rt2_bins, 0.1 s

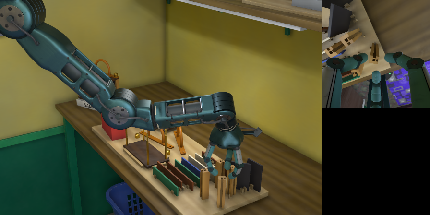R 599 -114 149, 0 0 -100, -66 -75 0, 39, tips 0 -28 153, 24 14 152, -24 14 152. Base. Camera 102 -1093 813, 27 88 -39, 95 -30 -1

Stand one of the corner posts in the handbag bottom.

0 127 129 124 128 128 127 188 128 128 128 128 128 128 128 128 128 128 128 128
